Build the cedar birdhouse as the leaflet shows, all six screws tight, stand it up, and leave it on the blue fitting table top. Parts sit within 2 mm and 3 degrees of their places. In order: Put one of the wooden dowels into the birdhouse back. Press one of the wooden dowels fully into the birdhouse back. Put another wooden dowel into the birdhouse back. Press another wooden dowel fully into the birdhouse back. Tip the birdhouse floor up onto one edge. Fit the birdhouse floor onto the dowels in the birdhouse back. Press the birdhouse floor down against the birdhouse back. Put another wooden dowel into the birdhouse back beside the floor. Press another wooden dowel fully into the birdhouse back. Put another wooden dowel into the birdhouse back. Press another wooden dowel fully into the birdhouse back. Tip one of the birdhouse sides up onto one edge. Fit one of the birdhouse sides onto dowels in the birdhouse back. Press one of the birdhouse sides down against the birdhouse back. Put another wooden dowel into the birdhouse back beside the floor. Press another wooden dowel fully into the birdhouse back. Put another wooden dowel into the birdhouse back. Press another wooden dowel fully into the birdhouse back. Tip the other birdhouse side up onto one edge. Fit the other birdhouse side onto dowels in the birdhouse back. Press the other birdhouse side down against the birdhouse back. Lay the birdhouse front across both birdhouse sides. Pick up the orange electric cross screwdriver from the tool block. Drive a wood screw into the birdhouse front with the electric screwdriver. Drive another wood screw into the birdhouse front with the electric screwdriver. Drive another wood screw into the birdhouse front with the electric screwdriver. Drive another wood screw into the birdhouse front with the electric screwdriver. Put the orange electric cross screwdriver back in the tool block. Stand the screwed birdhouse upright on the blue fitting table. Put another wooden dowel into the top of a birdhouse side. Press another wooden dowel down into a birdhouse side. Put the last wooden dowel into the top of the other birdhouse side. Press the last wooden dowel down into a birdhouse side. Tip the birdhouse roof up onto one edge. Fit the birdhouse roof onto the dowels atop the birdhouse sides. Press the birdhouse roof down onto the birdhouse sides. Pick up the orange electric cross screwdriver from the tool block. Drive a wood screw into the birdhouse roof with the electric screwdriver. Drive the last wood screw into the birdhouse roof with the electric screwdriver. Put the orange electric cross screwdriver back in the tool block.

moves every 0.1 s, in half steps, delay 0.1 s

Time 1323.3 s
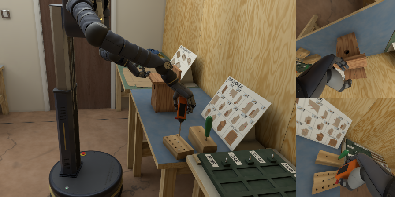C523 R549629517500600500598500479036t515522624i521573625m504573625r487572621l472588610e454547505 L508618633593490536480406526034t515478624i524429625m506429625r490460566l478461559e436607693

L490548500528516517500
L492546498528516517500
L494538498524514515500
L494528500518510510500
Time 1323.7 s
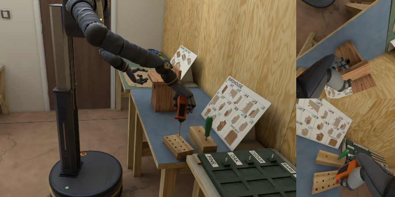C523 R549629517500600500598500479036t515522624i521573625m504573625r487572621l472588610e454547505 L507628632597496522494400507034t515478624i524429625m506429625r490460566l478461559e436607694

L496516502510506506500
hold
hold
Rt500535488m500488496
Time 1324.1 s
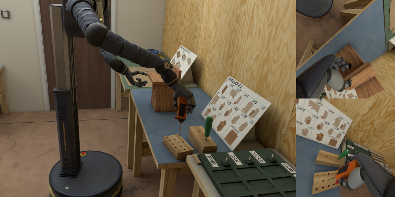C523 R549629517500600500598500479036t515522624i521573625m504573625r487572621l472588610e454547505 L506632632599499517500400499034t515478624i524429625m506429625r490460566l478461559e437607694

hold
hold
hold
R498506502
R498516502
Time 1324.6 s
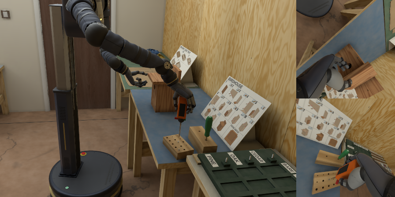C523 R549629517500600500598500479036t514522624i521572625m504573625r487572621l472588610e454547505 L506632632598500517500400499034t515478624i524429625m506429625r490460566l478461559e437607694

R498522500
R500520500e506502504
R500516500
R500510500
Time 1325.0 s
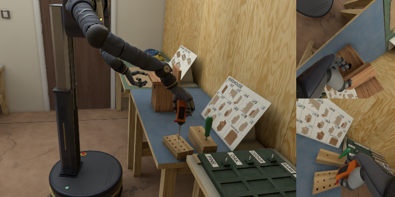C523 R549633517500600500598500479036t514522624i521572625m504573625r487572621l472588610e455549506 L506632632598500517500400499034t515478624i524429626m506429625r490460566l478461559e437607694

R498506502
R498506502
hold
hold
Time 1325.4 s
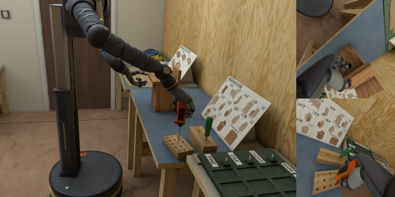C523 R549635517501600500598499478036t514522624i521572625m504573625r487572621l472588610e455549507 L506632632598499517500400499034t515478624i524429625m506429625r490460566l478461559e437607694

R500498500
R498490500
R498472500
R500454500
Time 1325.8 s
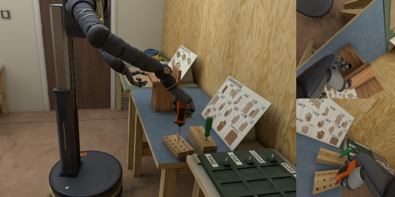C523 R549634517500600500598500479036t514522624i521572625m504573625r487572621l472588610e455549506 L506632632598500517500400499034t515478624i524429625m506429625r490460566l478461559e437607694

R500442500
R498442504
R500446502
R500460500t502535487i500479494
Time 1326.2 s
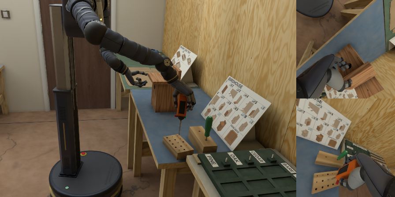C523 R549624517500600500598500478036t514522624i521572625m504573625r487572621l472588610e452545504 L506632632598499517500400499034t515478624i524429625m506429625r490460566l478461559e437607694

R500476500
hold
hold
hold
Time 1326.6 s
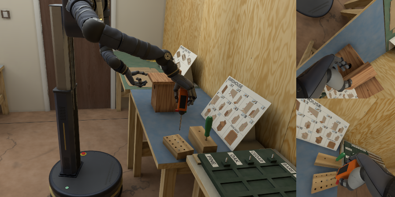C523 R549619517500600500598500479036t514522624i521572625m504573625r487572621l472588610e451543503 L506632632598500517500400499034t515478624i524429625m506429625r490460566l478461559e437607694

hold
hold
Rt503535488
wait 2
R500518500
R500536500
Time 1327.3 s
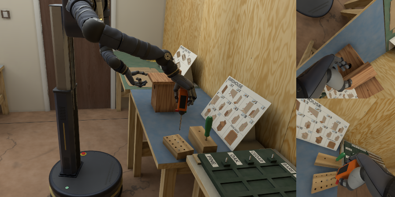C523 R549619517500600500598500479036t515522624i521572625m504573625r487572621l472588610e451543503 L506632632598500517500400499034t515478624i524429625m506429625r490460566l478461559e437607694

R498546500500502500500
R500540500
R498526502
hold
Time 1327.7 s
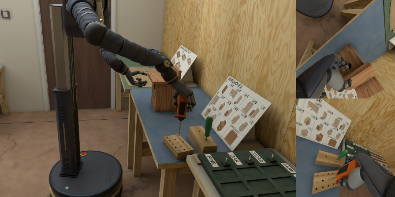C523 R549628517500600500597500478036t515522624i521572625m504573625r487572621l472588610e453547505 L506632632598500517500400499034t515478624i524429625m506429625r490460566l478461559e437607694

hold
hold
hold
R500498500
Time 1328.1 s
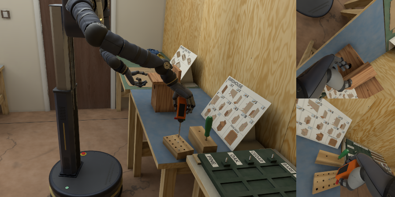C523 R549629517500600500597500478036t515522624i521572625m504573625r487572621l472588610e453547505 L506632632598500517500400499034t515478624i524429625m506429625r490460566l478461559e437607694

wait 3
R500506502
R500516502e508502504
R498520502
R500516500
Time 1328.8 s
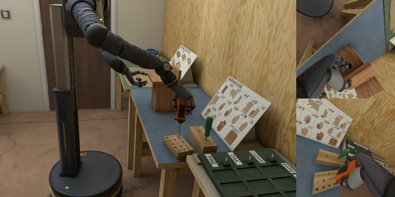C523 R549631517500600500597500478036t515522624i521572625m504573625r487572621l472588610e454548506 L506632632598499517500400499034t515478624i524429625m506429625r490460566l478461559e437607694

R498516500
R500512500
R500506502
R498506502
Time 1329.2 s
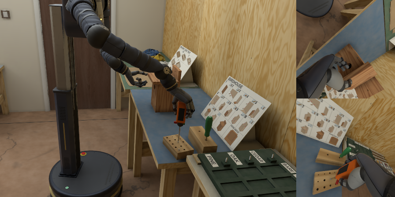C523 R549635516501600500597500478036t515522624i521572625m504573625r487572621l472588610e455549507 L506632632598500517500400499034t515478624i524429625m506429625r490460566l478461559e437607694

hold
hold
R500498498
R498488500t503535488m501488496r500495499
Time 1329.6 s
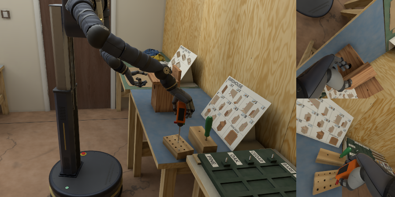C523 R549635517501600500597499478036t515522624i521572625m504573625r487572621l472588610e455549507 L506632632598499517500400499034t515478624i524429625m506429625r490460566l478461559e437607694

R500470500
R500454500
R498442500
R498440504
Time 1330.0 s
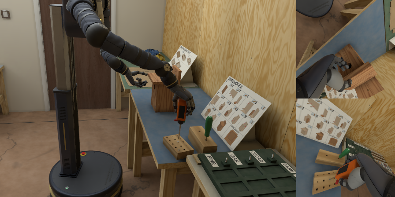C523 R549630516500600500597500478036t515522624i521572625m505573625r487572621l472588610e454547505 L506632632598500517500400499034t515478624i524429625m506429625r490460566l478461559e437607694

R500448502
R502460502
R500478500
hold
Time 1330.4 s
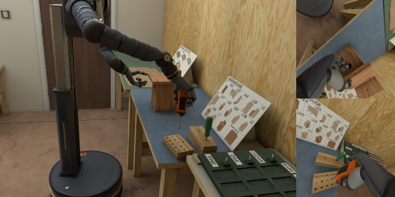C523 R549620517500600500597500478036t515522624i521572625m505573625r487572621l472588610e451543503 L506632632598499517500400499034t515478624i524429626m506429625r490460566l478461559e437607694

hold
hold
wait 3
R500516500
R500536500
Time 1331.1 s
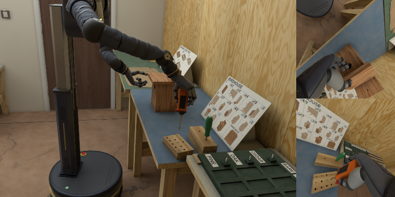C523 R549619517500600500597500478036t515522624i521572625m505573625r487572621l472588610e451543503 L506632632598500517500400499034t515478624i524429625m506429625r490460566l478461559e437607694

R500546502
R500540500e512512508
R500524500
hold
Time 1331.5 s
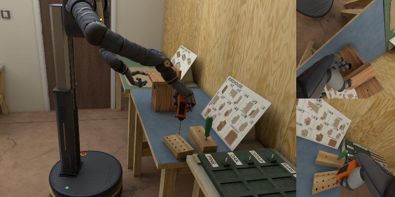C523 R549628517500600500597500478036t515522624i521572625m505573625r487572621l472588610e453546505 L506632632598500517500400499034t515478624i524429625m506429625r490460566l478461559e437607694

hold
R498496502
hold
hold
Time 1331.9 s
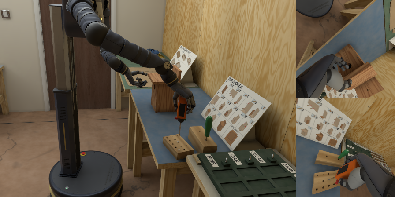C523 R549629517500600500597500478036t515522624i521572625m505573625r487572621l472588610e454546505 L506632632598499517500400499034t515478624i524429625m506429625r490460566l478461559e437607694

hold
R498506500
R498516500
R498520502
R498520502
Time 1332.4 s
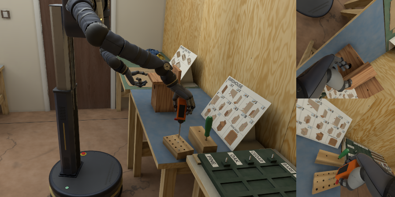C523 R549631516500600500597500478036t515522624i521572625m505573625r487572621l472588610e454547506 L506632632598500517500400499034t515478624i524429625m506429625r490460566l478461559e437607694

R498516502
R500512500
R500508500
hold
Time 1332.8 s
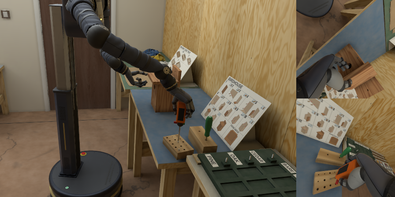C523 R549635516500600500597500478036t515522624i521572625m505573625r487572621l472588610e455549507 L506632632598500517500400499034t515478624i524429625m506429625r490460566l478461559e437607694

R498504502
R498502500
R498496500
R500486500
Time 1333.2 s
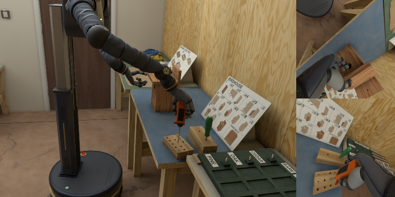C523 R549635517501600500597500478036t515522624i521572625m505573625r487572621l472588610e455550507 L506632632598499517500400499034t515478624i524429625m506429625r490460566l478461559e437607694

R500468500
R500452500
R498442502
R500440504
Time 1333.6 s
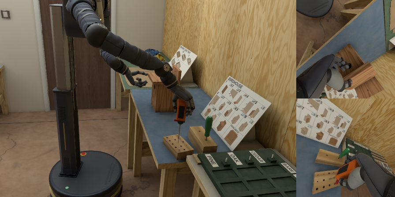C523 R549630516500600500597500478036t515522624i521572625m505573625r487572621l472588610e453547505 L506632632598500517500400499034t515478624i524429625m506429625r490460566l478461559e437607694

R500448500
R500460500
R500478500
Rr501494499
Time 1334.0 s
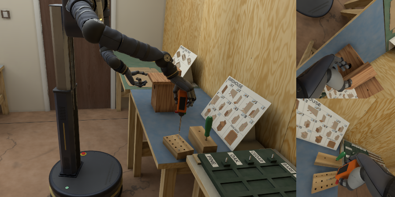C523 R549620516500600500597500478036t515522624i521572625m505573625r487572621l472588610e451543503 L506632632598499517500400499034t515478624i524429625m506429625r490460566l478461559e437607694

R500496502
hold
hold
hold
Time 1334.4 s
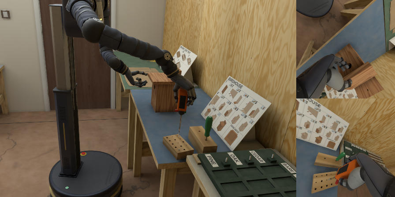C523 R549619517500600500597500478036t515522624i521572625m505573625r487572622l472588610e451543503 L506632632598500517500400499034t515478624i524429625m506429625r490460566l478461559e437607694

hold
R498480514500494500500
R495458532500488500500e496480494
R493436550500484500500e494472492
R491426560500482500500
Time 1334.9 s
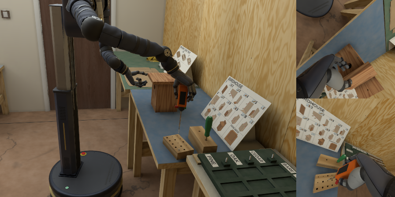C523 R548614521500600500599500483036t515522624i521572625m505573625r487572622l472588610e451541502 L506632632598500517500400499034t515478624i524429625m506429625r490460566l478461559e437607694

R490418566500478500500
R490416566500478500500
R490416566500478500500
R492418568500478500500
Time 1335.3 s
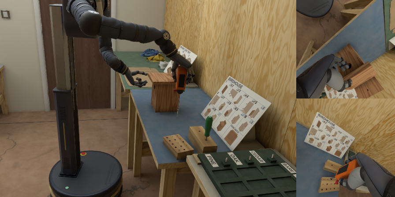C523 R546597534501600500600499498036t515522624i521572625m505573625r487572622l472588610e449536501 L506632632598499517500400499034t515478624i524429625m506429625r490460566l478461559e437607694

R490420570500476502500
R490424572500476502500
R490440578500474500500e522480507
R488458586502472500500
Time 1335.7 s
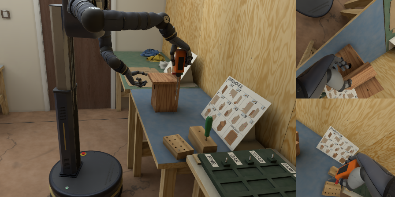C523 R544581549500600500599500516036t515522624i521572625m505573625r487572622l472588610e451533501 L506632632598499517500400499034t515478624i524429625m506429625r490460566l478461559e437607694

R486478596502468500500
R486490602500466500500
R486498606500466500500
R488498606500466500500
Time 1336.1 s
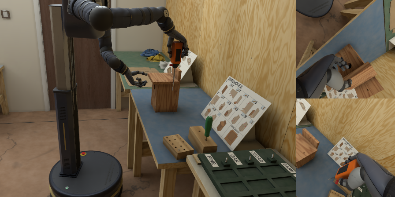C523 R541577569500600500592500538036t515522624i522572625m505573625r487572622l472588610e458531504 L506632632598500517500400499034t515478624i524429625m506429625r490460566l478461559e437608694

R486498606500464500500
R484496604500466500500e553504537
R484498604500466500500e555500541
R486498604500466500500e555498543
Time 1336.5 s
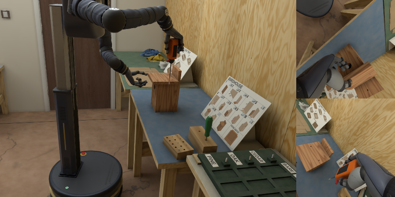C523 R538577591500600500580500560036t515522624i522572625m505573625r487572622l472588610e469533511 L506632632598499517500400499034t515478624i524429625m506429625r490460566l478461559e437607694

R486498604500466500500
R486496606502466500500
R486496606502464500500
R486498604500464500500
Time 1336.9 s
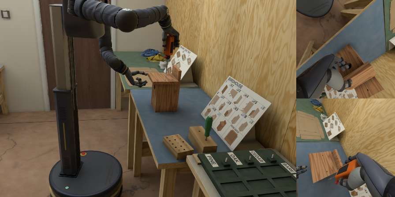C523 R535577614500600500562500579036t515522624i522572625m505573625r487572622l472588610e481534522 L506632632598500517500400499034t515478624i524429625m506429625r490460566l478461559e437607694

R484498604500466500500
R484498604500466500500e546502573
R486496602500466498500e542498575
R486496598500468498500e538500579
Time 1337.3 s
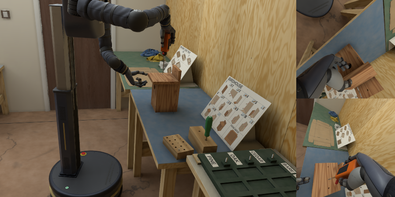C523 R532577636499600500539501592036t515522624i522572625m505573625r487572622l472588610e492535538 L506632632598500517500400499034t515478624i524429625m506429625r490460566l478461559e437607694

R488498582500474500500e528506569
R491498562502480500500e519500550
R493498532e509502528
R496496508500496498500e502500506
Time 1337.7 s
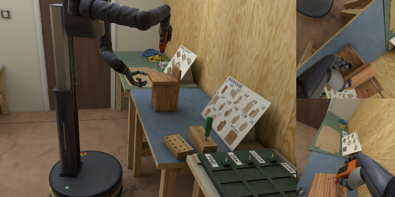C523 R530577652500600500522500598036t515522624i522572625m505573625r487572622l472588610e499535552 L506632632598500517500400499034t515478624i524429625m506429625r490460566l478461559e437607694

hold
R500496498
hold
hold
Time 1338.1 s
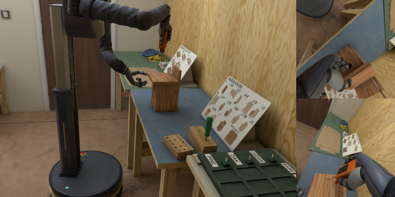C523 R530577652500600500522500598036t515522624i522572625m505573625r487572622l472588610e499536554 L506632632598499517500400499034t515478624i524429625m506429625r490460566l478461559e437607694

Ri498478494r502494498
hold
hold
hold
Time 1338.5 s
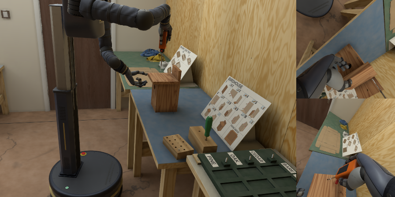C523 R530577652500600500522500598036t516521624i520572625m505572625r488572621l472588610e499536554 L506632632598500517500400499034t515478624i524429625m506429625r490460566l478461559e437607694

hold
hold
R498498498
hold
hold
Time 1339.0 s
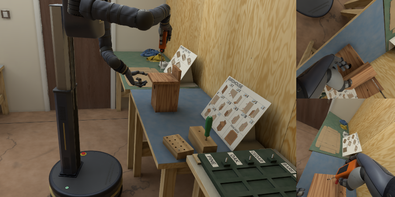C523 R530577652500600500522500598036t516521624i520572625m504572625r488572621l472588610e499536554 L506632632598500517500400499034t515478624i524429625m506429625r490460566l478461559e437607694

hold
R502504502 L512500500
R502512504 L526500503
R502516504 L538500505498500500500
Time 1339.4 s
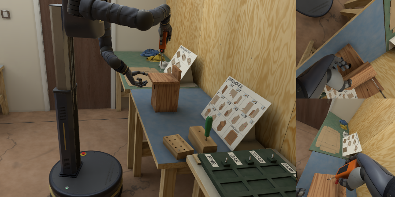C523 R530578652500600500522500598036t516521624i520572625m504572625r488572621l472588610e499536554 L508632632598499517500400499034t515478624i524429625m506429625r490460566l478461559e437607694

R502518502 L542500507t500496500i500505500m500503500
R502516500 L538500507t500495500m500504500
R500514500 L530498505500500502500i499506500m500504500
R498508500 L514500502t500496500i499506500m500504500
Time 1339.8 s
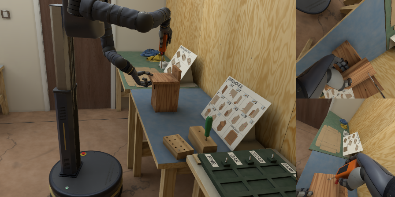C523 R530582652500600500522500598036t516521624i520572625m504572625r489572621l472588610e499538554 L516632633598500518500400500026t515474624i524433626m506432625r490460566l478461559e442607694

L504500500t500496500i500506500m500504500
R498500500t501535488r500495499 Li500506500m500504500
Lt500496500i500506500m500504500
Lt500501500i500502500m500504500
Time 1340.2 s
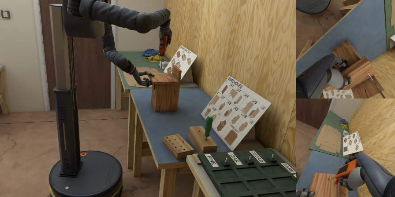C523 R530583652500600500522500598036t516521624i520572625m504572625r488572621l472588610e499539554 L517632634598501517501400500017t515470624i524439626m506437625r490460566l478461559e443606694

Li500501499m500504500
Lm500504500
R498504500 Lt500493498i499506498m500502499
R498514500 Lt502479493i498513496m500508495r500500498l501499498
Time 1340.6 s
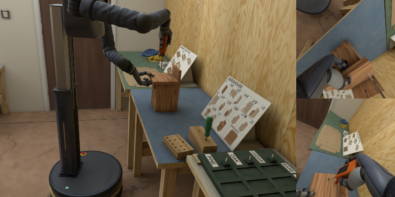C523 R530584652500600500522500598036t516521624i520572625m504572625r488572621l472588610e499539554 L517633633598501517501400500016t515471624i524440625m506440626r490460566l478461559e443606694

R498520500 Lt504467486i497519493m499514492r500500497
R500518500 Lt504464484i496520492m499516492l501499497
R498518502 Lt504465484r500500497
R498520500 Li495520491r500500497l500500498
